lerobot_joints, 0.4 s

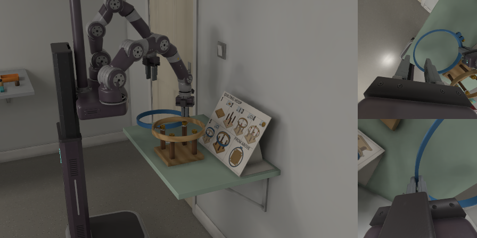R joints -24 46 29 73 -3 34 149, 471 -16 95, -2 -4 -100, -85 53 -1, 8. L joints 1 -4 30 117 1 38 -152, 341 191 281, -1 -1 -100, 48 -87 0, 39. Torso joints 789. Base. Camera -228 -2114 972, 28 89 -37, 95 -30 -1
{"right_j1.pos": -23.8, "right_j2.pos": 46.4, "right_j3.pos": 28.5, "right_j4.pos": 72.7, "right_j5.pos": -3.4, "right_j6.pos": 34.2, "right_j7.pos": 148.9, "right_grip.pos": 9, "left_j1.pos": 0.7, "left_j2.pos": -4.1, "left_j3.pos": 29.7, "left_j4.pos": 116.7, "left_j5.pos": 0.9, "left_j6.pos": 38.2, "left_j7.pos": -152.4, "left_grip.pos": 42, "t1.pos": 788.6, "forward.pos": 0.0, "left.pos": 0.0, "turn_left.pos": 0.0}

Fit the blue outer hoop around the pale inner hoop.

{"right_j1.pos": -19.5, "right_j2.pos": 36.3, "right_j3.pos": 25.7, "right_j4.pos": 77.6, "right_j5.pos": -5.8, "right_j6.pos": 45.7, "right_j7.pos": 156.4, "right_grip.pos": 0, "left_j1.pos": 0.6, "left_j2.pos": -4.1, "left_j3.pos": 29.7, "left_j4.pos": 116.7, "left_j5.pos": 0.8, "left_j6.pos": 38.2, "left_j7.pos": -152.3, "left_grip.pos": 42, "t1.pos": 788.6, "forward.pos": 0.1, "left.pos": -0.1, "turn_left.pos": 0.0}
